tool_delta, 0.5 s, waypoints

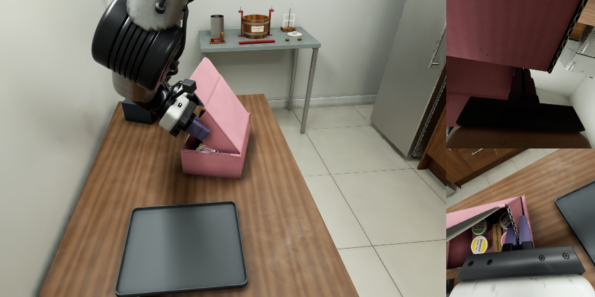R -56 416 661, 80 58 -16, -21 3 -98, 2. L -40 426 866, 98 13 -14, 14 3 99, 2. Base. Camera 1401, -1 58 82, 100 1 0

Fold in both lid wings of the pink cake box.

R498499499500503500518 L503501499500498500498 B500500500
